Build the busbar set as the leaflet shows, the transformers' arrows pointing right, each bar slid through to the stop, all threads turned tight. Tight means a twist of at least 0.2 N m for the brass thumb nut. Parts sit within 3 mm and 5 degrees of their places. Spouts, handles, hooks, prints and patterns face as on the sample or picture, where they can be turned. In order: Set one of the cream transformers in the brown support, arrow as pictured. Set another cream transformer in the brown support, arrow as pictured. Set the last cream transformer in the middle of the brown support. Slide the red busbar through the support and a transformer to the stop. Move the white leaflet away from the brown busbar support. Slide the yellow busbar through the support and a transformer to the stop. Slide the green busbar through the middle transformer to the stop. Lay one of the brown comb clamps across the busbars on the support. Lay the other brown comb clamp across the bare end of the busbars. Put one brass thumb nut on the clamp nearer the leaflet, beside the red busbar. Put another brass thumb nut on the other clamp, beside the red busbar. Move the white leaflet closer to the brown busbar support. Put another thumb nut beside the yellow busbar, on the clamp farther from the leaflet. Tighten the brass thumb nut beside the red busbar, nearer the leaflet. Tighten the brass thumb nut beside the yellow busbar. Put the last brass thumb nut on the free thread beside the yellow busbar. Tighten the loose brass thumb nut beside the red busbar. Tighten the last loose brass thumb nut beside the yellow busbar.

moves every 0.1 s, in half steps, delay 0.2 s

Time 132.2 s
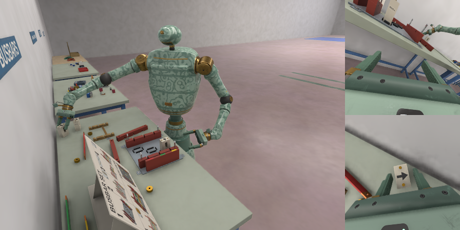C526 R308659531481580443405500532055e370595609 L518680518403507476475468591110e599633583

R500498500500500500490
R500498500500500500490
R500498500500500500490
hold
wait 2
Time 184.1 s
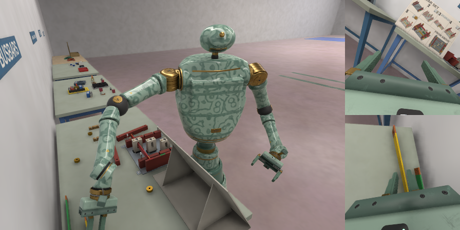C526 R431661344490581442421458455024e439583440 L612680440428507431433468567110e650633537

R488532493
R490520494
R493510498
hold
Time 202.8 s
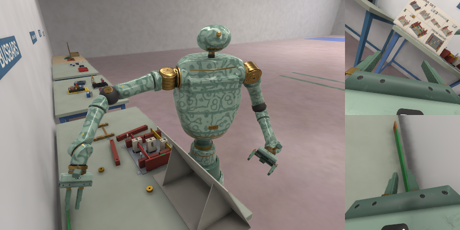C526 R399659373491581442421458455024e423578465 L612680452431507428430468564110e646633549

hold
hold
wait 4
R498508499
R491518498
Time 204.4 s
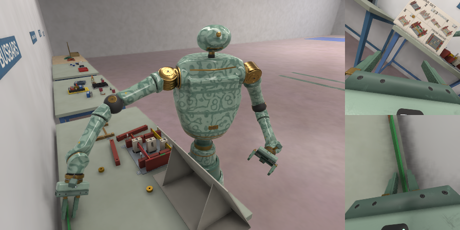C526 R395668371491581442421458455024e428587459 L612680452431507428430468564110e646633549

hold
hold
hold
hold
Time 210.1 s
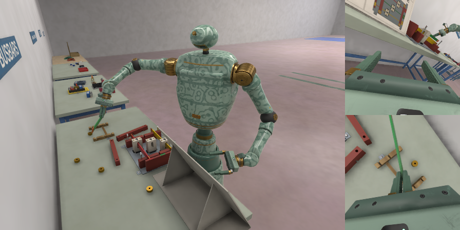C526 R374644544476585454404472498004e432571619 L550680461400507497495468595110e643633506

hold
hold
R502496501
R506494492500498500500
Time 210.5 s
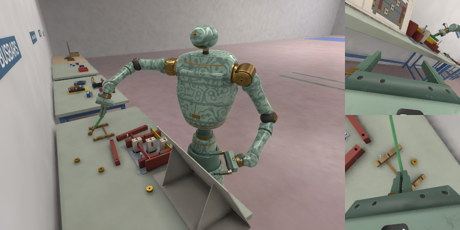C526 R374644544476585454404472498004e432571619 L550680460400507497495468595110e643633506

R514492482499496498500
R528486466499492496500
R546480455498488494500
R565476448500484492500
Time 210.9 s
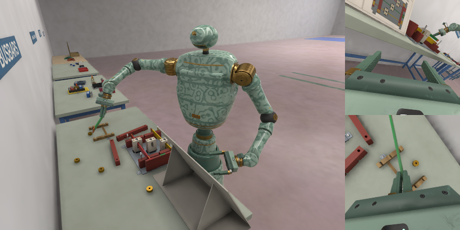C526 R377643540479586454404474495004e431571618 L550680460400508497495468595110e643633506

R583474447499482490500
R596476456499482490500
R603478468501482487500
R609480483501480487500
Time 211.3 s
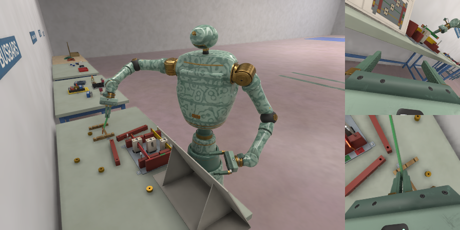C526 R394639528491587452404480482004e430570617 L550680460400507497495468595110e643633506

R612484493501480489500
R614494501503480489500
R611506504503480489500
R602528504503480489500
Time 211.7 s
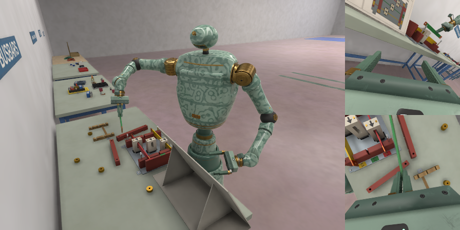C526 R418636526505589454406489468004e431570619 L550680460400507497495468595110e643633506

R588548503503480489500
R561560502503484489500
R534560503502488491500
R516546504501492496500
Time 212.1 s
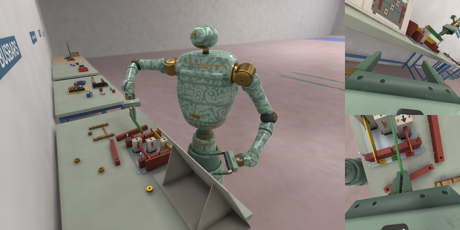C526 R437646526518589459411497454004e430572616 L550680460400507497495468595110e643633506

R505528505501494498500
R502510501
hold
hold
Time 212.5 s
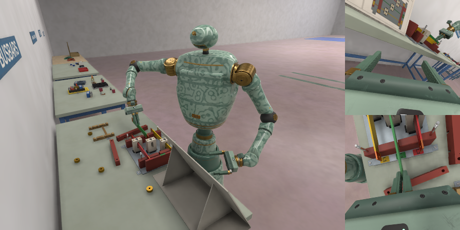C526 R439653526522589461413500450004e428574613 L550680460400507497495468595110e643633506

R500504500
R500510500
R502514499
R503516497
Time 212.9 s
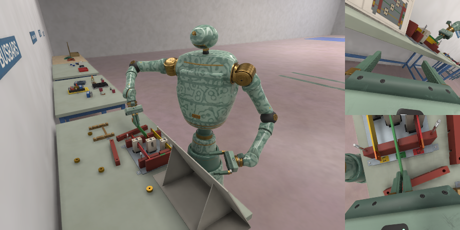C526 R439655526522589461413500450004e428574613 L550680460400507497495468595110e643633506

R504514493
R507508488
R510502483
R512498482e492500479
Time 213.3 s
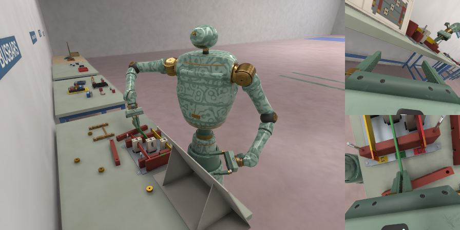C526 R440658524522589461413500450004e427576610 L550680460400507497495468595110e643633506

R513498480
R516498475
R522498467
R528498457
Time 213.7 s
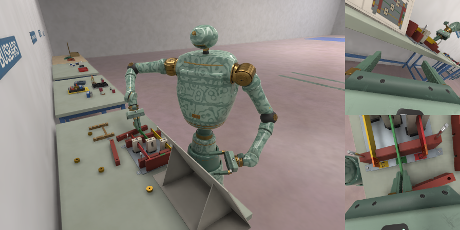C526 R442658519522589461413500450004e425577605 L550680460400507497495468595110e643633506

R530498451498498499500
R530498451
R531496452497500497500
R529496455
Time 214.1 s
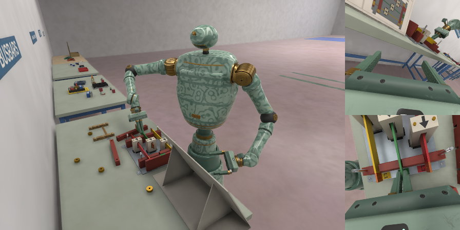C526 R449658509523589461414500450004e423580595 L550680460400507497495468595110e643633506

R522496465
R518500473
R508498490
hold
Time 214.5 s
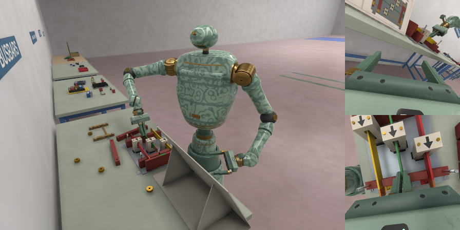C526 R453658501523589460413500450004e422582588 L550680460400507497495468595110e643633506

hold
hold
R503498497
R504498493
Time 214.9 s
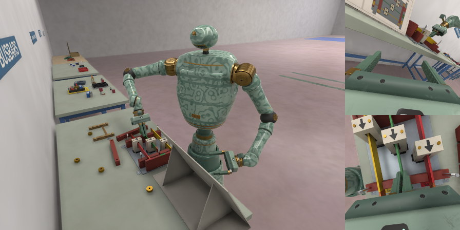C526 R453658501524588460413500450004e422582587 L550680460400507497495468595110e643633506

R507496488
R512498482
R516498475
R518498473500500500500
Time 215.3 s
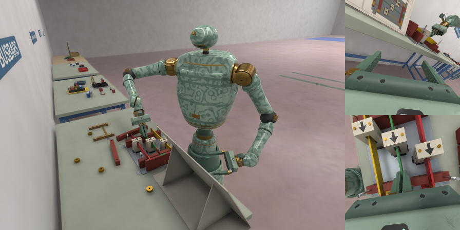C526 R455658498523589460413500450004e422583584 L550680460400507497495468595110e643633506

R519498470
R519498470500500500500
R516498475
R513498480
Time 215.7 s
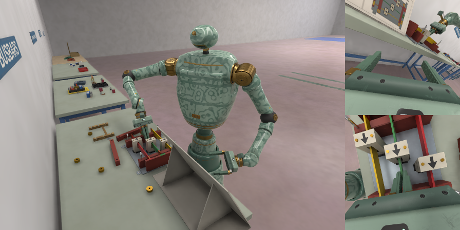C526 R459658492523589461413500450004e422585577 L550680460400507497495468595110e643633506

R510498485
R506498490
R506498492
hold
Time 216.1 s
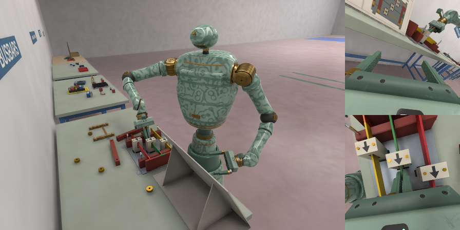C526 R460658489523589461413500450005e422586574 L550680461400508497495468595110e643633506

hold
R506500492500500500514
hold
hold
hold
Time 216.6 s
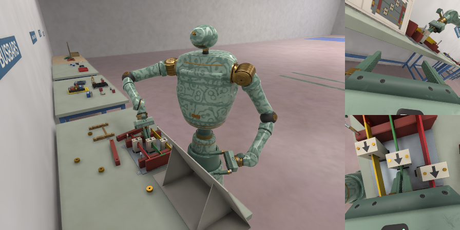C526 R461658488523589461413500450018e423586572 L550680460400507497495468595110e643633506

R495494505
R494482510
R496464507e494476510
R499446502
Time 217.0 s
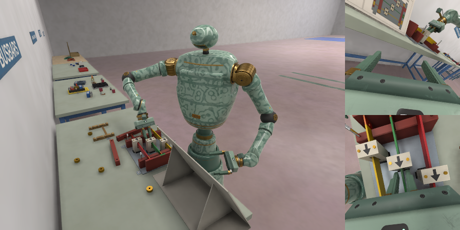C526 R461658488523589461413500450018e422585574 L550680460400507497495468595110e643633506

R482436494500502500500
R454436481500504500500
R430454469499506498529
R413486461499506498500
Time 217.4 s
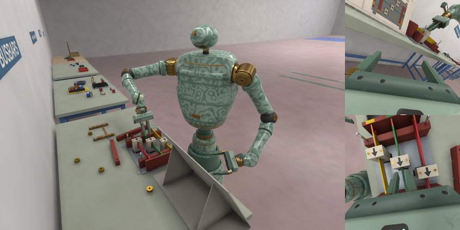C526 R457645488522589460413500451018e421578576 L550680460400507497495468595110e643633506

R406510457500506500500
R404524457498506501500
R406534459498506501500
R409538460499506502500
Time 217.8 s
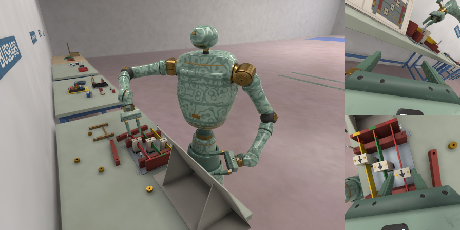C526 R438643479522589459411501455047e421579571 L550680460400507497495468595110e643633506

R420542463499506502500
R436544471
R456540483498504501500
R477530492
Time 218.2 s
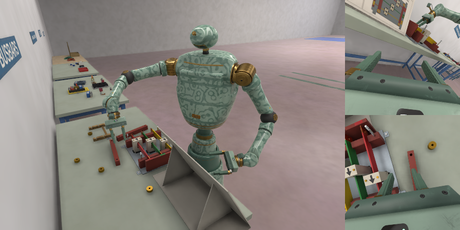C526 R419652471520588458409501459047e424584561 L550680460400508497495468595110e643633506

R493518496501502502500
R498508499
R500502500
hold
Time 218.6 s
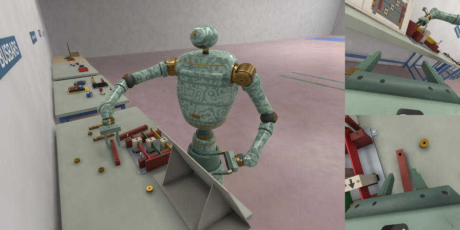C526 R414657469519588457408500460047e425587558 L550680460400507497495468595110e643633506

hold
R500506500
R500514500
R502528501
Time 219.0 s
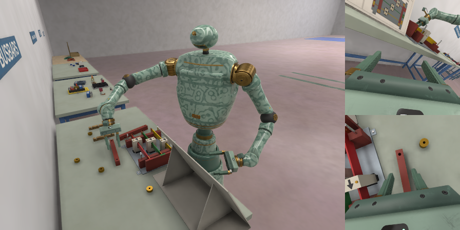C526 R414657469519588457408500460047e425587558 L550680460400507497495468595110e643633506

R501540502
R500542500
R500534500
R501526502
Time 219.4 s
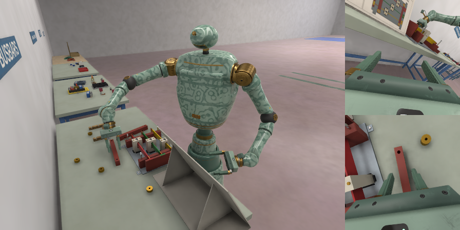C526 R414665469519588457408500460047e427591556 L550680460400507497495468595110e643633506

R500516500
R500508500
hold
hold
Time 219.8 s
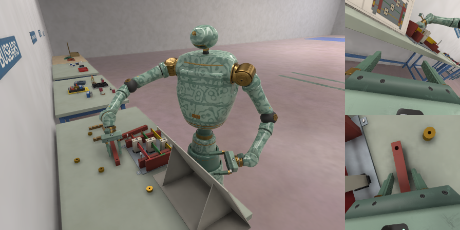C526 R414670469519588457408500460047e428594555 L550680460400507497495468595110e643633506

R501500502500500500460
R500500500500500500460
R500498500500500500460
R502498499500500500490
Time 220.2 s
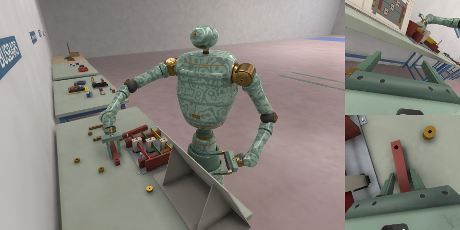C526 R414670469519588457408500460023e428594555 L550680460400507497495468595110e643633506

R500498500498500501490
R500498500498500501490
hold
hold
hold
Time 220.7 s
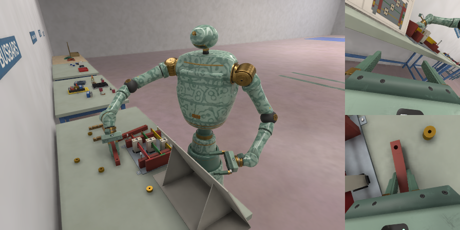C526 R414670469519588457408500460023e428594555 L550680460400507497495468595110e643633506

hold
R501488502500500500500
R501476502500502500500
R500460500500508500500
R502446499500516500500
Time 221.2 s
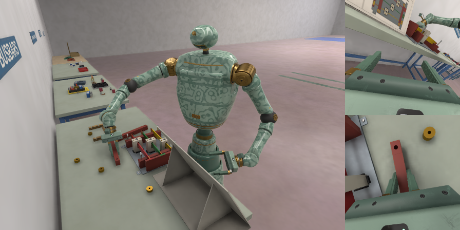C526 R414668469518588457408500461023e428593556 L550680460400507497495468595110e643633506

R502432499500526500500
R504424499500532500500
R507420496500534500500e484448519
R515420494502536499500
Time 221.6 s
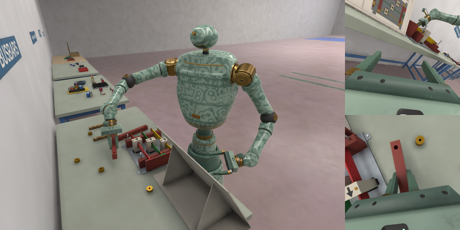C526 R415654469510588454402499479023e424585562 L550680460400507497495468595110e643633506

R523422494502536499500
R531428492500536500500
R543438489499536498500
R554448486499536498500
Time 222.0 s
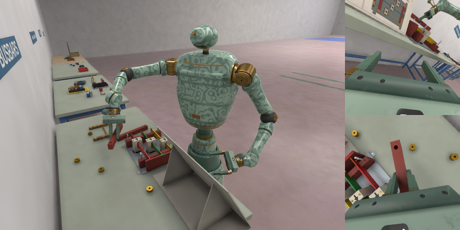C526 R419638467497588453400499506023e422575564 L550680460400507497495468595110e643634506

R564462483500536500500
R570478483502538499500
R574492482500538500500
R574502482500536500500
